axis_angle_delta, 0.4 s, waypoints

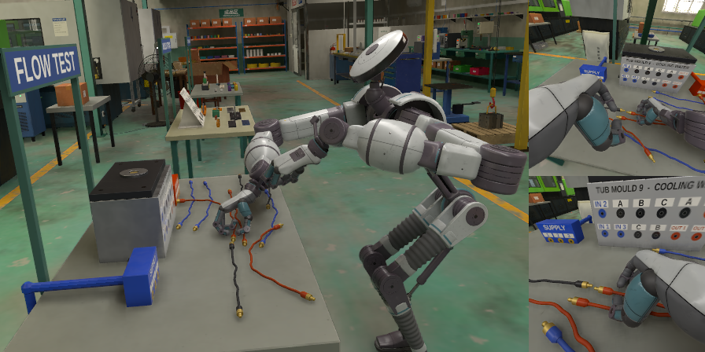R 751 305 3, 4 55 -84, 100 -7 0, 9, tips 24 38 133, 26 79 135, 8 54 93. L 596 399 203, 23 -51 -83, -91 -42 1, 10, tips 24 -37 133, 26 -79 136, 8 -55 92. Base. Camera 756 1872 667, -7 -96 -28, -99 9 -5

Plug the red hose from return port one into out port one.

right rotation: 0.05 -0.89 0.45 0.1; gripper: 0.9; thumb: -0.1 -0.1 0.0; index: 0.0 0.0 0.1; middle: 0.0 0.0 0.0
left position: 0.0 0.0 0.0; gripper: 1.0; thumb: 0.0 0.0 0.0; index: -0.1 0.0 0.0; middle: 0.0 0.0 0.0
base: 0.0 0.0 0.0
